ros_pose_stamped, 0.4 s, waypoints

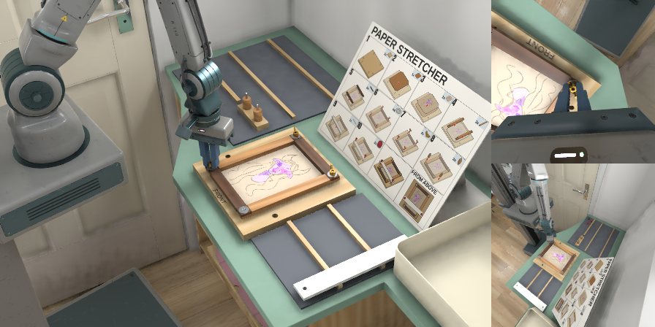R 358 -155 56, 0 0 -100, -51 86 0, 11. Base. Camera -226 -1227 1065, 41 65 -64, 81 -58 -7
pose: {position: {x: 0.3576, y: -0.1555, z: 0.0558}, orientation: {x: 0.267, y: -0.964, z: -0.001, w: 0.001}}
gripper: {position: 0.0111}
base: {forward: 0.0000, left: 0.0000, turn_left: 0.000}

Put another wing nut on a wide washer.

pose: {position: {x: 0.3574, y: -0.1553, z: 0.0539}, orientation: {x: 0.266, y: -0.964, z: -0.002, w: 0.001}}
gripper: {position: 0.0341}
base: {forward: 0.0001, left: 0.0000, turn_left: -0.001}
